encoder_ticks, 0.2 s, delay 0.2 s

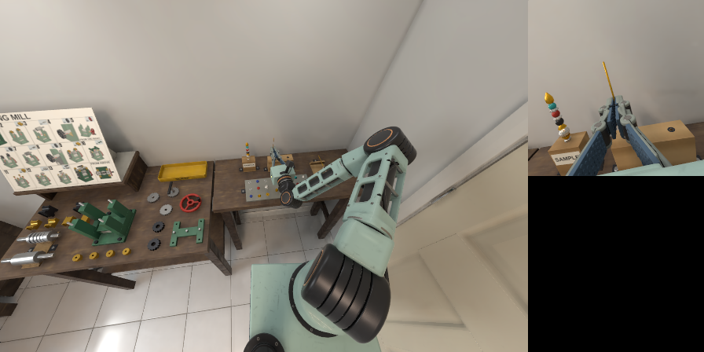R joints 37 80 37 123 -32 -85 139, 620 77 135, 98 20 -1, 20 -98 1, 1. Torso joints 412. Base. Camera -5 134 732, 62 -1 -79, -2 -100 0
2467,2961,2465,3452,1685,1085,3627,1,412,0,0,2048

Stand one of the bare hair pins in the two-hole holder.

2450,3018,2434,3399,1653,1073,3636,0,413,0,0,2048
